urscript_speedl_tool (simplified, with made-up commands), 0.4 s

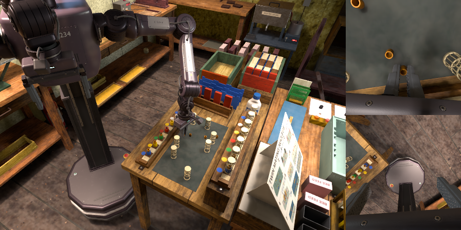R -286 369 464, 0 100 0, -90 0 -43, 110. L 70 845 780, 0 100 0, -69 0 -72, 11. Base. Camera 864, 1 68 74, 100 -2 0

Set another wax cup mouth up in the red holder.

right: speedl(in_tool([0.000, 0.000, 0.000, 0.00, 0.00, 0.00]), a=5)
right: rq_move(0)
left: speedl(in_tool([-0.036, 0.033, -0.048, 0.00, -0.01, 0.15]), a=5)
left: rq_move(235)
set_base([0.000, 0.000, 0.000])
